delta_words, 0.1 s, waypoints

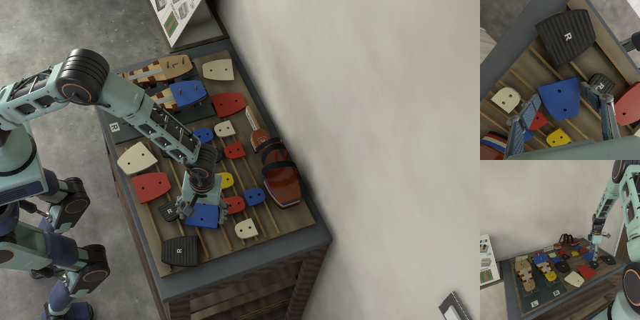R -31 1570 813, 0 100 0, -99 0 12, 96. Base. Camera 1612, 4 84 54, 100 -5 0

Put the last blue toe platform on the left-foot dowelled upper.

R down 2 tipaway 0 B500500500
